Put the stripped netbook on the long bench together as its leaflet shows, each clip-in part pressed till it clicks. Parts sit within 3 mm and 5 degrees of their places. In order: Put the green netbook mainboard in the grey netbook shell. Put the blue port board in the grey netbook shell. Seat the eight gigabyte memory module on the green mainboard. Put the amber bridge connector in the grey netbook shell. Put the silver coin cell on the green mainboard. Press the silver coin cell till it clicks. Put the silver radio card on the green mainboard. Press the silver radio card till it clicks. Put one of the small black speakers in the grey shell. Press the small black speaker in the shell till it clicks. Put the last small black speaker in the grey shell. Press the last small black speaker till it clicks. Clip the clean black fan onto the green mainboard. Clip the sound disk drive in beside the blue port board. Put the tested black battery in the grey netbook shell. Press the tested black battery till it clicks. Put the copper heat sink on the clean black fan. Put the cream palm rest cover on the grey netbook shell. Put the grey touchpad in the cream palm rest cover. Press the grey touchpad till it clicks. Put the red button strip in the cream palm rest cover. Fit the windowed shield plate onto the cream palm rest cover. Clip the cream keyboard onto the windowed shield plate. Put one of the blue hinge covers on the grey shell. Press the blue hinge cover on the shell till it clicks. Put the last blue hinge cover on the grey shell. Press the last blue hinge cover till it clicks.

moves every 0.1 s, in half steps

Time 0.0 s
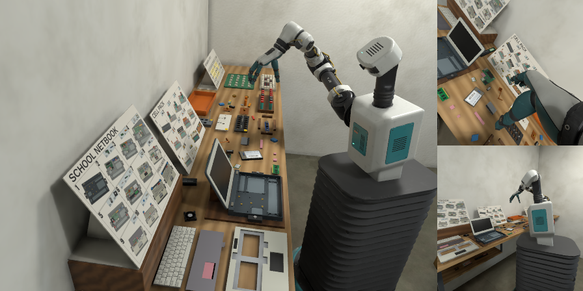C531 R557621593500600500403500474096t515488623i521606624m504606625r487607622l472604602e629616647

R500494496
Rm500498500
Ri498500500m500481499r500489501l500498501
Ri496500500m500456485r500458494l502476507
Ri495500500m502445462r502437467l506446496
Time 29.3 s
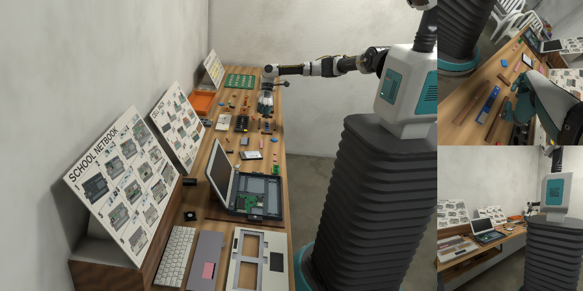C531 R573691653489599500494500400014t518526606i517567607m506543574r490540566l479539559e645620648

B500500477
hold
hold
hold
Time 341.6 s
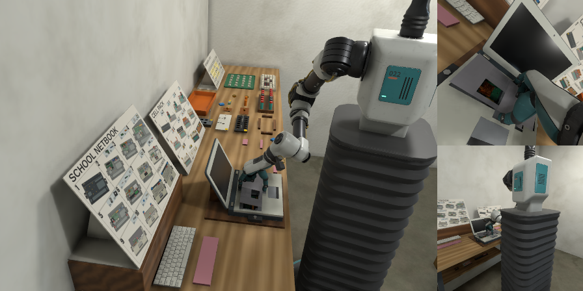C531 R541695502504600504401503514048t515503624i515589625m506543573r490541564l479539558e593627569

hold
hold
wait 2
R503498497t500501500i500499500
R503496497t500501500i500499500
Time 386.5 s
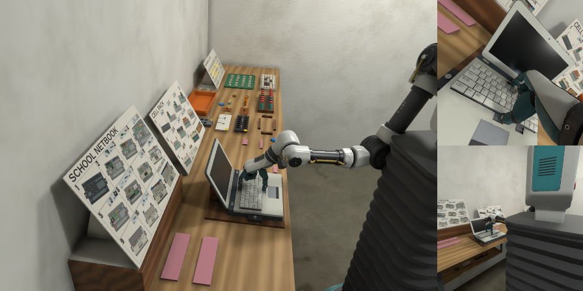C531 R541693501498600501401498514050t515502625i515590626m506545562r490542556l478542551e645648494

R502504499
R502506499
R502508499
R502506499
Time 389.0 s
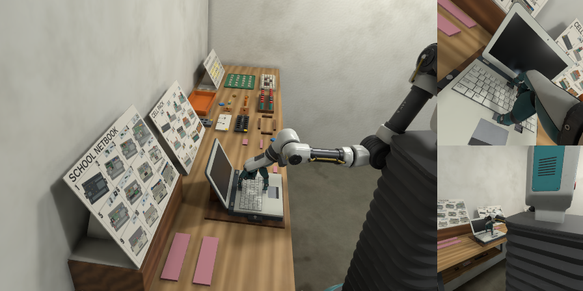C531 R541692501499600500401499514054t515499624i515594625m507543570r490540561l478540555e645648495

Rt500512500i500488500
Rt500512500i500488500
Rt500511500i500489500
Rt500502500i500498500
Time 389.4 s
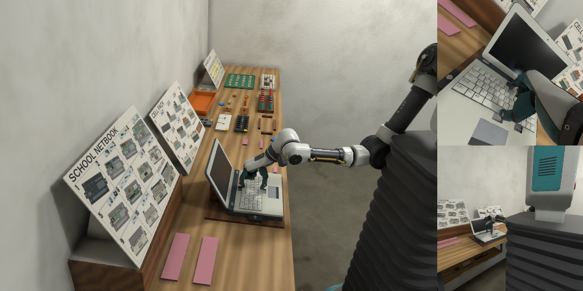C531 R541692501499600500401499514036t515511624i515581625m506544574r490540566l478539560e645648495

Rt500506500i500493500m500500498r500500499l501500499
Rt500503500i500497500m500499500r500500501l501500500
Rt500503500m500500501r500500501
Rt500503500i500497500m500500501r500501500
Rt500501500i499501500r500500499
hold
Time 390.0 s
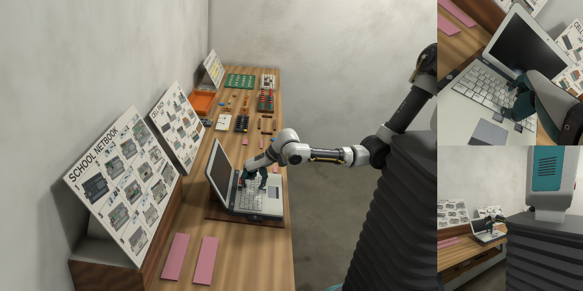C531 R541692501499600500401499514028t515517624i515576626m507544574r490540566l479539560e645648495

Ri500502500
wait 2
R501500497r500500501
R501506497502500499500
R501512497
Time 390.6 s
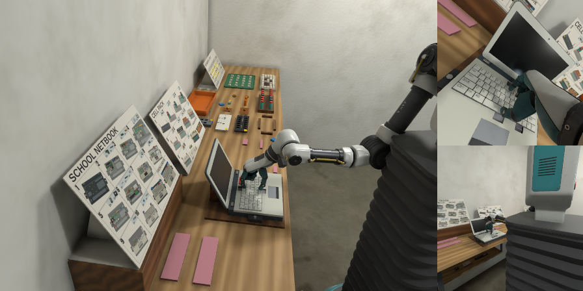C531 R541693501499600500401499514029t515516624i515577626m507544574r490540566l479539560e645648495

R502514499
R502520499
R504528499500500500500t501501500
R504534499t501502500
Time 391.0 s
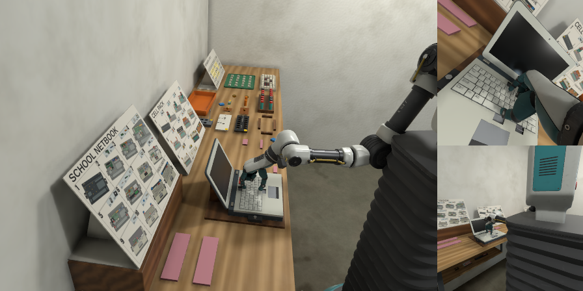C531 R540693501498600500401498514030t514514624i515576625m507544574r490540566l479539560e644647495

R504536500
Rt501504500i500502500
R506538500
Rt501506500
R508536499t501504500i500501500
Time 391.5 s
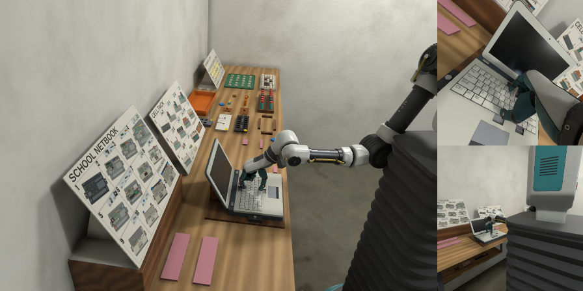C531 R540693501499600500401499514031t515513624i515575625m507544574r490540566l479539560e643647495

R508524499t501508500i500496500m500500499r500500499l500500499
R508512499t501513499i501490499m500500497r500500497l500500497
R508500499t501516499i501487498
R507488497i501488498m500500497r500500497l501500497
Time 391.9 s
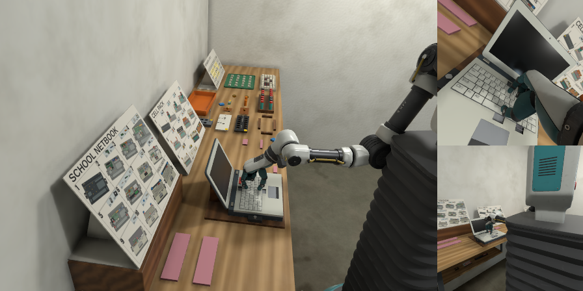C531 R541693501500600500401500514016t515523623i516565624m507544571r490540564l479539557e644648495

R503474497t500508500i500498500m500500497r500500497l501501497
R501460497t500491501i499513502m500500502r500500502l500500502
R501464497m500500502r500500502l499500503
R503472497l500500504
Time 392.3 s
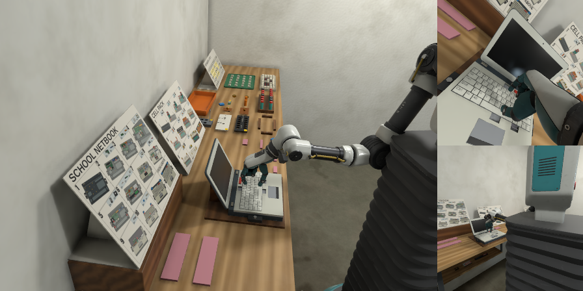C531 R541688501499600500401499514026t515519624i515575625m507544572r490540564l479539558e645648494

Rm500500502r500500502l500500502
hold
R500496500
hold
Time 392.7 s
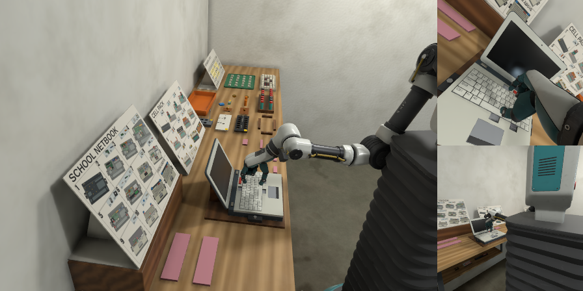C531 R541687501499600500401499514028t515517624i515577625m507544574r490540566l479539560e644648494

hold
Rt500499500i500502500
Rt499493501i499509501
Rt500485502i500519501
Rt500481501i500521500
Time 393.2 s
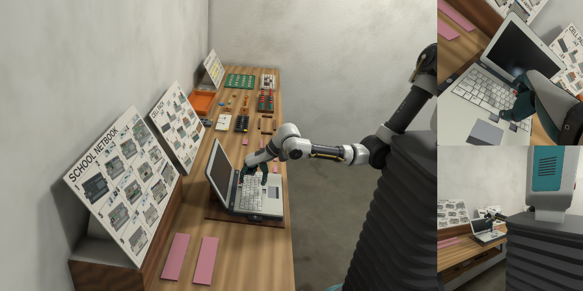C531 R541687501499600500401499514047t515506626i515592627m507544574r490540566l479539560e644648494

Rt501481498i501518497
Rt500486497
hold
hold
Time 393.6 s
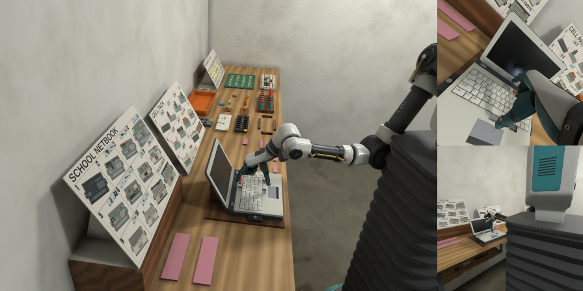C531 R541687501499600500401499514070t515489623i515605624m507544574r490540566l479539560e644648494

Ri500501500
hold
hold
R508498516500504500500t500510501i500490502
R517500541500508500500t500516500i500488502
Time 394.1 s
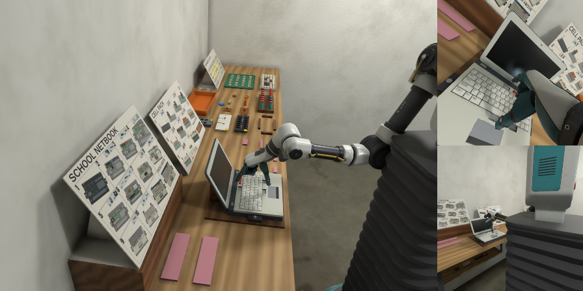C531 R541687501499600500401499514067t515491624i515603625m507544574r490540566l479539560e645648495

R529502572498514501500t500514498i500487501
R536502596498518501500t500511493i500489493
R541502615496522501500t500512485i499489488
R544502624496524501500t501510485i501489483
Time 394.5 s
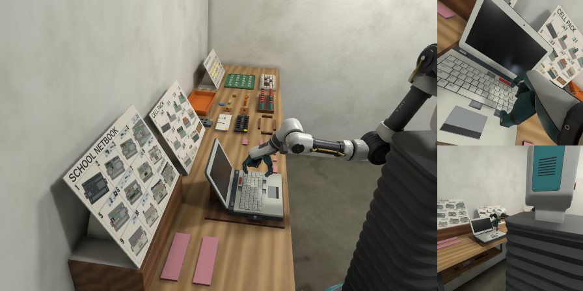C531 R547688518499600499403499525038t515510617i515584619m507544574r490540566l479539560e650650508

R546502628496524501500t501511490i501490489
R545500626498524501500i501495494
R545500626498524501500t500506498i499501502l500500499
R544500624498524501500t500502500i500497500l501500500
